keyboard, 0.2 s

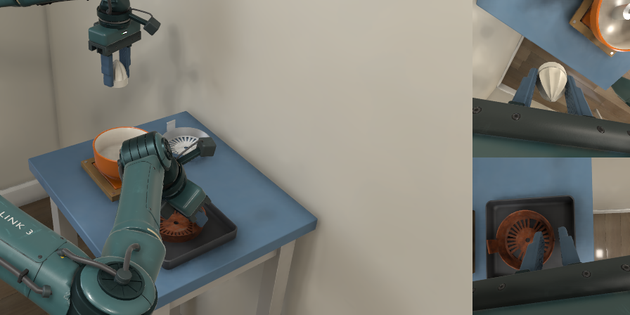R -12 688 786, 36 85 38, 74 -1 -67, 23. L -203 612 1132, 0 100 -1, -52 -1 -85, 41. Base. Camera 755, 5 58 81, 100 -9 0

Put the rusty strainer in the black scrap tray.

R> a5 r20 w25 z3 L> x10
